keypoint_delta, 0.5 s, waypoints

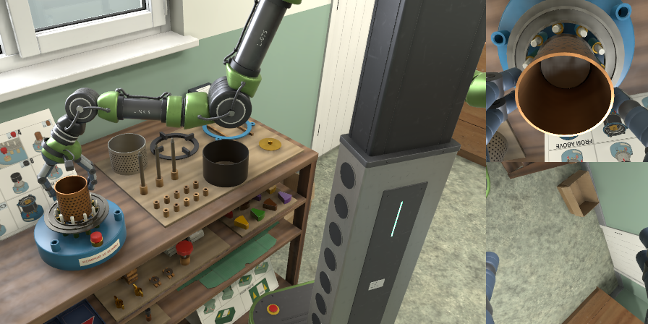R 476 683 1254, -20 84 51, -32 -55 77, 126, tips 0 -75 146, 12 74 147, -12 74 147. L -420 724 909, 0 100 0, -90 0 -44, 76, tips 0 46 145, 12 -48 147, -12 -47 147. Base. Camera 909, 2 57 82, 100 -3 0

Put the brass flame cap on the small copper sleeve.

R500500501499499497500500498i500500500m500500500 L528468531484499493515499508t500510500i500494500m500493500 B500500500
